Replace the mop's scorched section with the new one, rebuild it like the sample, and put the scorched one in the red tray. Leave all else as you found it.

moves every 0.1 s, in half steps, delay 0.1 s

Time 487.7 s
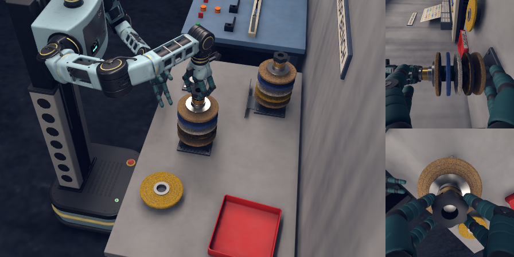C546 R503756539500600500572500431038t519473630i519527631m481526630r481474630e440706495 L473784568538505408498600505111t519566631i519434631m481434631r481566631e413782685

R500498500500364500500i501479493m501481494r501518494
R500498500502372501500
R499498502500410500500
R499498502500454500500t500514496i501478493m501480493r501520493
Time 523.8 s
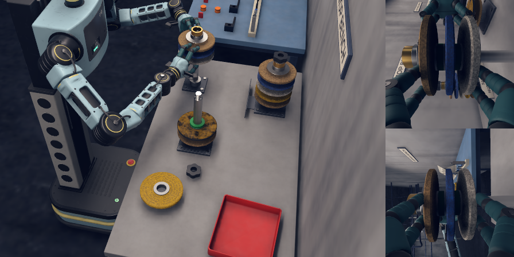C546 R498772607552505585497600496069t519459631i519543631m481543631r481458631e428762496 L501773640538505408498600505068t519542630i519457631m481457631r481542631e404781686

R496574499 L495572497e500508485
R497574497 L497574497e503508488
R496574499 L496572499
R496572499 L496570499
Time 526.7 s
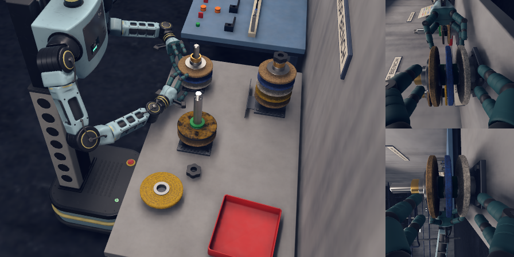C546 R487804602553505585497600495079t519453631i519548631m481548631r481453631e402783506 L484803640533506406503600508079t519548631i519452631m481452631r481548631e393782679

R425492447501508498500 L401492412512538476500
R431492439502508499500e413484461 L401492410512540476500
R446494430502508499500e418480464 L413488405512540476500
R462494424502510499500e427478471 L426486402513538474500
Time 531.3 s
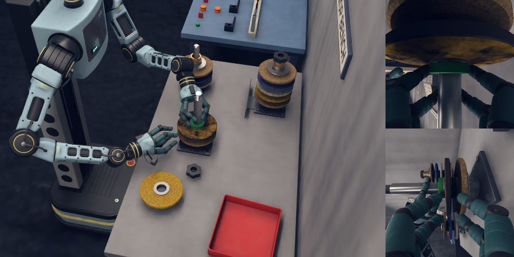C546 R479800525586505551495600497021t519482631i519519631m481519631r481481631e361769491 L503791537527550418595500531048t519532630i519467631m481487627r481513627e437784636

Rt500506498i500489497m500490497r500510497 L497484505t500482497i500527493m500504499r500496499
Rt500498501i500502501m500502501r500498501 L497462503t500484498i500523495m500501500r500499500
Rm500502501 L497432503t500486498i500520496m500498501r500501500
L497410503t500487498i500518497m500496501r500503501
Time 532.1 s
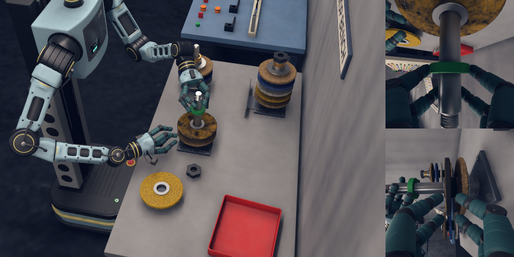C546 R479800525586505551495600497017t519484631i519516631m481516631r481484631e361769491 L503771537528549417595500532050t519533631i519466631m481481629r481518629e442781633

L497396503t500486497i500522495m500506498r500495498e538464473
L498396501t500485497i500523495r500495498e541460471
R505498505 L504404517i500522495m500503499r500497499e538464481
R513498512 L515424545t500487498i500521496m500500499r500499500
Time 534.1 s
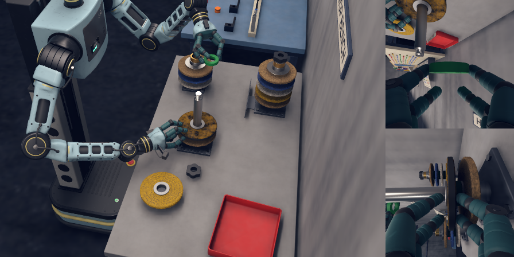C546 R488799530586505551495600497017t519484631i519516631m481516631r481484631e369773490 L515743571528549417595500531050t519532631i519466631m481480629r481520629e456773642

hold
Lt500485497i501525494m500505498r500495498
Lt500487498i501522495m500498501r500502501
Lt500490499i501518497m500493503r500507503
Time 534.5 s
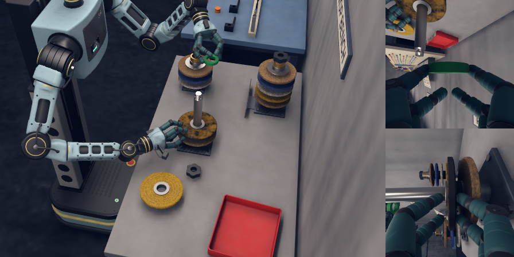C546 R488799530586505551495600497017t519484631i519517631m481516631r481484631e369773490 L515743571528549417595500531049t519532631i519466631m481489626r481511626e456773642

Rt500505500i500495500m500495500r500505500 Lt500492499i501514497m500490503r500510503
Lt500493499i501513498m500491503r500509503
Rt500506500i500498500m500495500 Lt500492499i501514498m500495502
Rt500506500i500501500m500501500r500505500 Lt500489498i501519496m500502499r500498499
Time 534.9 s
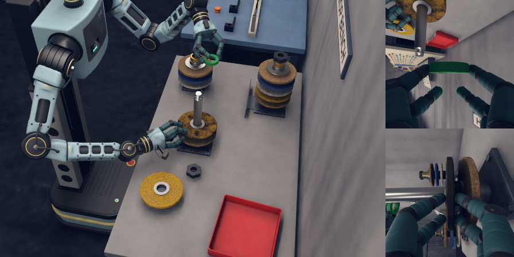C546 R488799530586505551495600497010t519487631i519514631m481514631r481487631e369773490 L515743571528549417595500531050t519532631i519466631m481480629r481520629e456773642

Rt500501499i500498499m500498499r500501499 Lt500485497i501525494m500510497r500490497
Rt500511494i500480491m500481491r500517492 Lt500484496i501527493m500511496r500489496
Rt500520488i500464479m500465479r500530481 Li501526493
Rt500527483i500458469m500458469r500538471 Lt500486498i501523495m500501500r500499500
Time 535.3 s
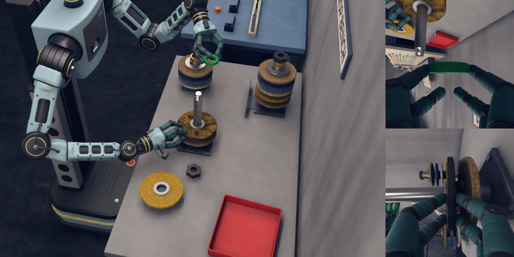C546 R489799530586505551495600497007t519490630i519513631m481513631r481489630e369773490 L515743571528549417595500531049t519532631i519466631m481488627r481512627e456773642

R498498501501500498500i500460470m500460470r500538471 Lt500489498i501519496m500495502r500505502
R498498501504500491500 Lt500491499i501516497m500491503r500509503
R498498501511500482500 Lt500493499i501513498m500490503r500510503
R498498501514500477500 Li501512498m500492502r500508502
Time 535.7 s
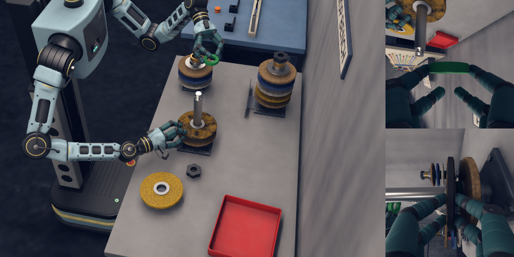C546 R489799530586502551498600499005t519491630i519512630m481511630r481490630e369774491 L515743571528549417595500531050t519532631i519466631m481484628r481516628e456773642

R497494503515502475500 Lt500490498i501516497m500499500r500501500
R499482502512502478500 Lt500487498i501522495m500506498r500494498
R498466501511500482500 Lt500482496i501529492m500514495r500486495
R498450501507500487500 Li501529492
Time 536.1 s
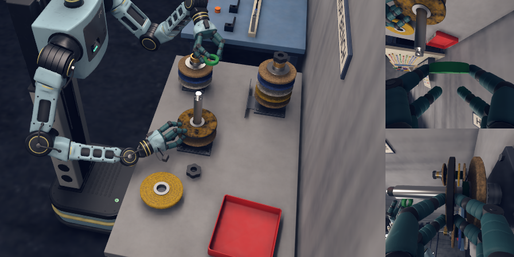C546 R489797530585487550511599507005t519490630i519511630m481511630r481490630e369780500 L515743571528549417595500531050t519532631i519466631m481482629r481518629e456773642

R498438501506500491500 Li501527493m500507498r500493498
R498422501e494484476 Lt500486497i501523495m500498501r500502501
R498408501t500527483i500462472m500462472r500539470e493474465 Lt500489498i501518496m500491503r500509503
R498398501501500496500e494470459 Lt500492499i501515498m500489504r500511504
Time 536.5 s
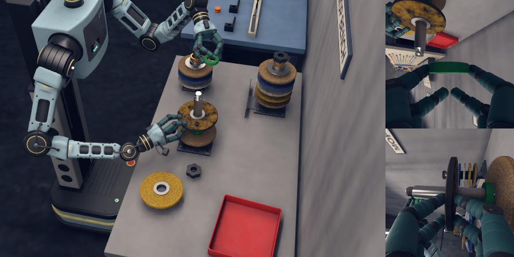C546 R489786530585482550515598509005t519490630i519511630m481510630r481489630e367779499 L515743571528549417595500531049t519532631i519466631m481490626r481510626e456773642

R498396501e498468460 Lt500493499i501513498m500489503r500511503
R498396501 Lt500492499i501514498m500494502r500506502
R498396501 Lt500489498i501518496m500501499r500499499
R498396501 Lt500486497i501524494m500509497r500492497
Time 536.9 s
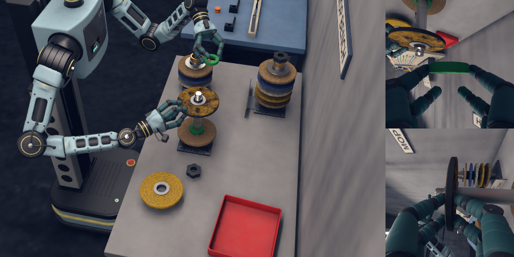C546 R489768530585482550515598509005t519490630i519511630m481510630r481489631e366773491 L515743571528549417595500531050t519532631i519466631m481479630r481521630e456773642

R498400499501502498500 Lt500482496i501529492m500513495r500487495
R497416489500510500500 Lt500483496i501528492
R494438474499520504500 Lt500484497i501525494m500504499r500496499
R493468455498532506500 Lt500487498i501522495m500496502r500503502
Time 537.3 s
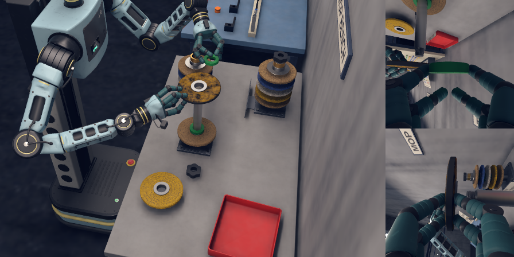C546 R489752529586483547515598508005t519490630i519511630m481510630r481489631e367765483 L515743571528549417595500531049t519532631i519466631m481491625r481510626e456773642

R492492444498540508500 Lt500490498i501518496m500491503r500509503
R494506436497544510500 Lt500492499i501515497m500489503r500510503
R494512434497546512500 Lt500493499i501513498m500490503r500510503
R500518430497546512500 Lt500491499i501515497m500496501r500504501
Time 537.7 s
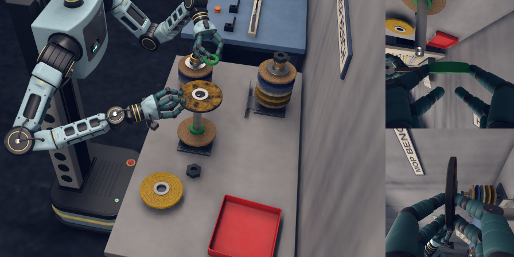C546 R488750518596489526511599504005t519490630i519511630m481510630r481489630e362763484 L515743571528549417595500531050t519532631i519466631m481482628r481517628e456773642

R505522425497548512500e493526525 Lt500487498i501521495m500504499r500496499
R509526426499548510500 Lt500482496i501529492m500513495r500487495
R511526433502548509500 Lt500481495i501530491m500514495r500486495
R516528440504548509500 Lt500482496i501528492m500509497r500491497
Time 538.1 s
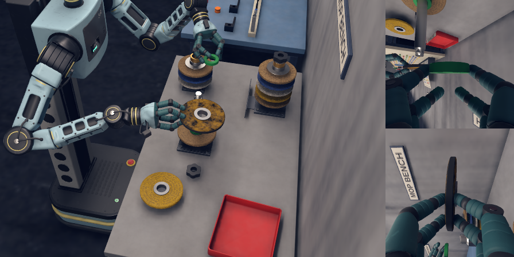C546 R489754505600496498504600501005t519490630i519511630m481510630r481489630e360765487 L515743571528549417595500531049t519532631i519466631m481486627r481513627e456773642

R518528445504548507500 Lt500485497i501525494m500500501r500500501
R523532444506548508500 Lt500488498i501520496m500493503r500508503
R528534441506546508500 Lt500491499i502516497m500489504r500512504
R531536438506546508500 Lt500493499i502513498m500488503r500512503
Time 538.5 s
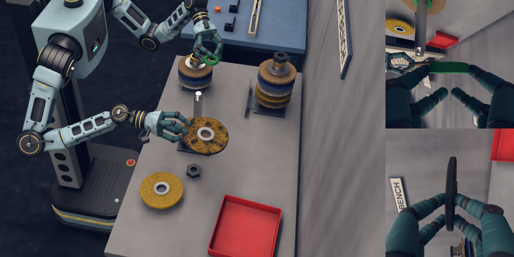C546 R493760493595502470500600504005t519490630i519511630m481510630r481489630e366775494 L515743571528549417595500532049t519532631i519466631m481488627r481512627e456773642

R533538436506546508500 Li501512498m500490502r500510502
R533538436506548508500i500462473m500462473r500539469 Lt500491499i501515498m500497501r500503501
R533538436506548508500 Lt500486497i501522495m500506498r500494498
R533538436506548508500e589530554 Lt500481496i501530492m500516495r500484495
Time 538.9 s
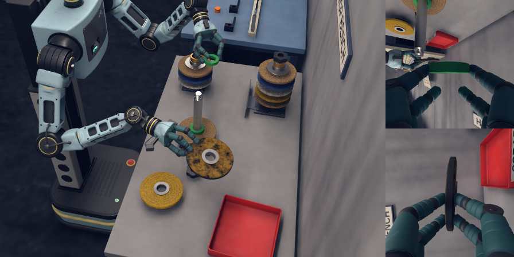C546 R498767480583508444496600508005t519490630i519511630m481511630r481489630e378783502 L515743571528549417595500532050t519532631i519466631m481479629r481521629e456773642

R533538436506546508500 Lt500479494i501533489m500517493r500482493
R535538439506546508500 Lt500481496i501531491m500511496r500489496
R535538439506546508500 Lt500484497i501526494m500499501r500501501
R535538437506546510500 Lt500488499i501520496m500491504r500509504
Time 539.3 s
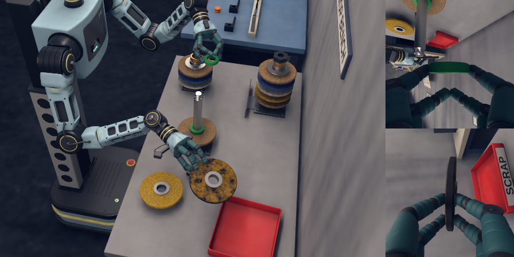C546 R504774467563514424495599514005t519490630i519511630m481511630r481489630e393787510 L515743571528549417595500532049t519532631i519466631m481493625r481507625e456773642

R535538437506546510500 Lt500491499i502516497m500488504r500512504
R535536437504546507500 Lt500492499i502513498m500488504r500512504
R535534439504546507500 Lt500493499i501511498m500490502r500511502
R530528448504538507500 Lt500492499i501513498m500495501r500505501
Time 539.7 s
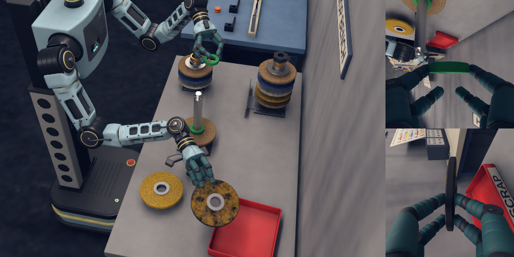C546 R509781455538519410495598519005t519490630i519511630m481511630r481489630e411784514 L515743571528549417595500532050t519532631i519466631m481482629r481518629e456773642

R524522463505530505500 Lt500489498i501518496m500502499r500498499
R514512479 Lt500485497i501525494m500510497r500489497
Lt500481496i501530492m500515495r500484495
Li501529492r500488496
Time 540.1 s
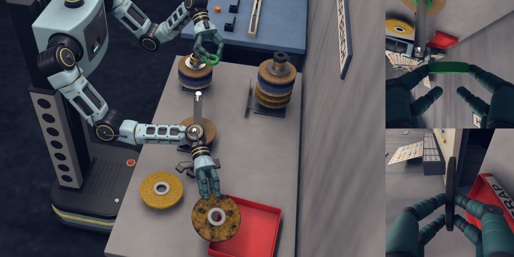C546 R513785448521522405496597522005t519490630i519511630m481511630r481489630e425776515 L515743571528549417595500532049t519532631i519466631m481484628r481516628e456773642

R499498504499500502500 Lt500484497i501526494m500504499r500496499
Rm500463473r500540468 Lt500488498i501520496m500494502r500506502
Lt499490499i502516497m500489504r500511504
R499496502 Lt499493499i502512498m500487504r500513504 B501499501
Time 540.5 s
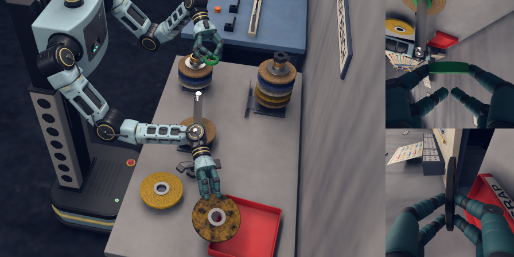C546 R513785448521523405495597522005t519490630i519511630m481511630r481489630e426775515 L515743571528549417595500531049t519532631i519466631m481489627r481511627e456773642

Lt500494499i501511499m500489503r500512503 B505495511
Lt500493499i501512498m500494501r500506501 B512488528
Lt500489498i501517497m500502499r500498499 B518482543
Lt500485497i501524495m500510497r500489497 B520480546
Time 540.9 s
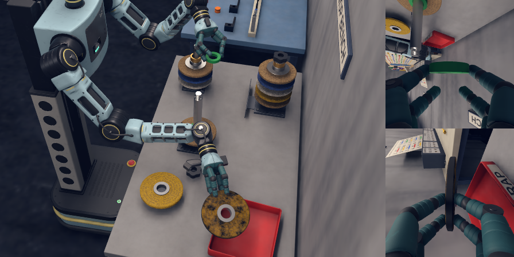C546 R523784452526522406494597522005t519490630i519511630m481511630r481489630e431775514 L518743575532548419593500537050t518533632i519466631m481477630r481523630e456773642

Lt500480495i501531491m500517494r500483494 B516484537
Lt500481495i501530491m500513495r500487495 B509491519
Lt500484497i501526494m500505499r500496499
Lt500488498i501521496m500494503r500506503
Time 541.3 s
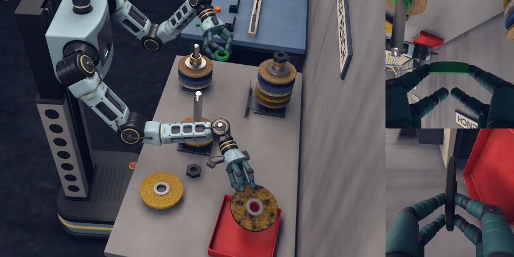C546 R541786457534523409491597521005t519490630i519511630m481511630r481489630e444775512 L526743579539549422590500544049t518531631i519466631m481492625r481508625e456773642

L495498505t500491499i501517497m500489504r500511504
Lt500493499i501514498m500488504r500512504
Lt500494499i501512498m500489502r500511502
Lt500493499i501513498m500494501r500506501
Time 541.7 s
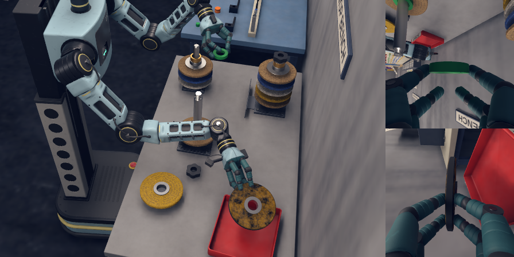C546 R540785457534523409492597521005t519490630i519511630m481511630r481489630e444775512 L525743580539549422590500544050t518532631i519466631m481482629r481518629e456773642

Lt500490498i501517496m500501499r500499499
Lt500485497i501524494m500510497r500490497
Lt500478495i501533490m500519493r500481493
Li501533490
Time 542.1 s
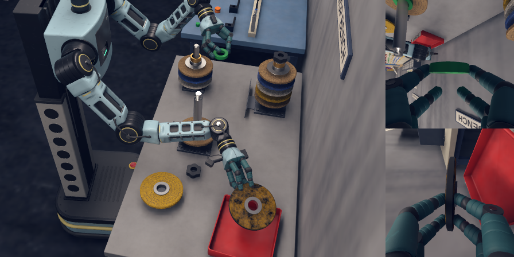C546 R539785457534523409492597521005t519490630i519511630m481511630r481489630e444775512 L524743580539549422590500544049t518532631i519466631m481483628r481517628e456773642

Lt500481495i501530491m500508497r500492497
R496498499500500500500 Lt500485497i501524494m500495502r500505502
R493508486502500501500 Lt500489498i501519496m500489504r500510504
R490520468504500501500i500462474m500463474r500540467 Lt500491499i501515498m500487505r500513505
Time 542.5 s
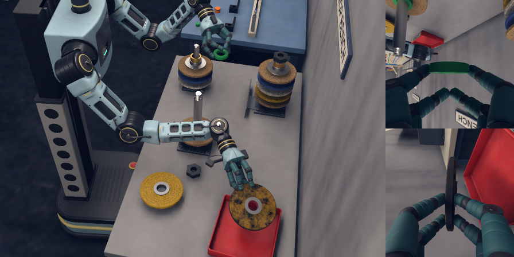C546 R540785457534523409492597521005t519490630i519511630m481511630r481489630e444775512 L525743580539549422590500544049t518532631i519466631m481491625r481509625e456773642

R486536449506500502500 Lt500493499i501513498m500488504r500512504
R485546438508500502500 Li501513498m500493502
R486556449 Lt500490499i501517497m500499500r500501500
R492560469506500502500 Lt500487498i501522495m500507498r500493498
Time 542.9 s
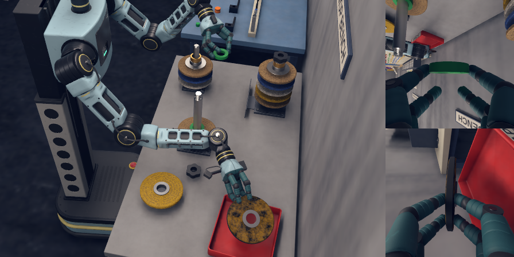C546 R538792448534527410490596525005t519490630i519511630m481511630r481490630e443775508 L525743580539549422590500544050t518532631i519466631m481479630r481521630e456773642

R495558488506500502500 Lt500483497i501528493m500512496r500487496
R497552495506500502500 Lr500489496
R498544499506500502500 Lt500486497i501524495m500504499r500496499
R498538499506500502500 Lt500489498i501519496m500495502r500505502
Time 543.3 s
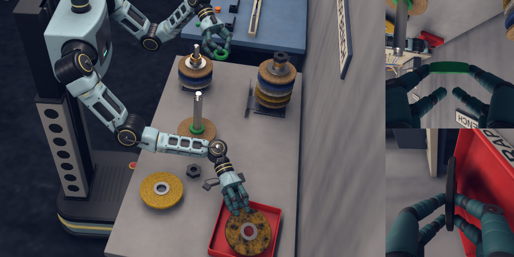C546 R537803445533530411490595529005t519490630i519511630m481511630r481490630e444774507 L525743580539549422590500544049t518532631i519466631m481489626r481511626e456773642

R498526501 Lt500491498i501515497m500491503r500510503
Lt500493499i501513498m500489503r500511503
Lt500494499i500511498m500491502r500509502
Lt500491499i500514498m500497501r500503501
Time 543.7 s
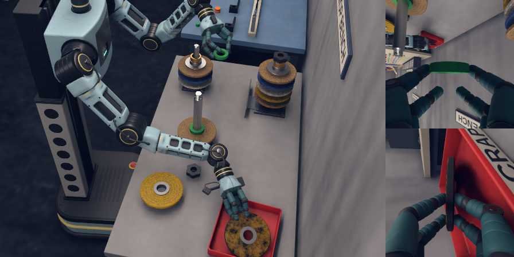C546 R537808445533533411489595531005t519490630i519511630m481511630r481490630e445773507 L525743580539549422590500544050t518533631i519466631m481481629r481519629e456773642

Lt500487498i500520496m500505499r500495499
R498498501t500522487i500468480m500468480r500534475 Lt500482496i500529492m500515495r500485495
Rt500509496i500486494m500487494r500515493 Lt500480495i500531491m500516494r500484494
Rt500499500i500501500m500501500r500499500 Lt500483496i500527492m500509496r500491496
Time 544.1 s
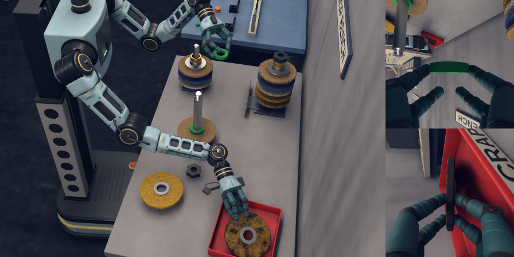C546 R537808445533533411489594531005t519490630i519512630m481511630r481490630e445773507 L525743580539549422590500544049t518532631i519466631m481486628r481514628e456773642

R498496499504500501500t500497500i500503500m500503500r500497500 Lt500487498i500522495m500497501r500503501
R499496498507500504500t500495500i500504500m500504500r500495500 Lt500490499i500518497m500490504r500510504
R499496496511500505500t500489500i500510500m500510500r500489500 Lt500492499i500514497m500487504r500513504
R499498496513498505500i500511500m500511500 Lt500493499i500512498m500489503r500511503
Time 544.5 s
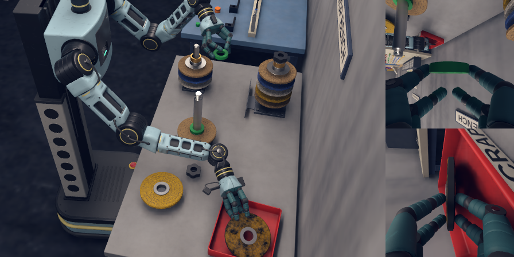C546 R537808444532536412488593533014t519486630i519516631m481515631r481486630e446773507 L525743580539549422590500544050t518532631i519466631m481486628r481514628e456773642

R499500496515498506500i500510500m500510500 Lr500508502
R499500498515500506500i500507499r500497500 Lt500490498i500517497m500499500r500501500
R498500499515500506500m500503500 Lt500486497i500523495m500508498r500492498
R498502499515500506500i500501500 Lt500481496i500530492m500515495r500484495
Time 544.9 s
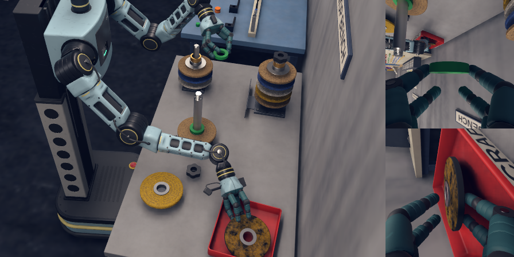C546 R538808444531544416484590541034t519477631i519528631m481527631r481477631e446772507 L525743580539549422590500544050t518532631i519466631m481479629r481521630e456773642

R498504501515500504500i500498500m500499500 Lr500486495
R498506501514500504500i500497500m500498499 Lt500484497i500526493m500506498r500494498
R498506501513500505500i500496500m500497500 Lt500487498i500521496m500496502r500505502
R498506501513500505500i500495500m500496500 Lt500490499i500517497m500490504r500511504
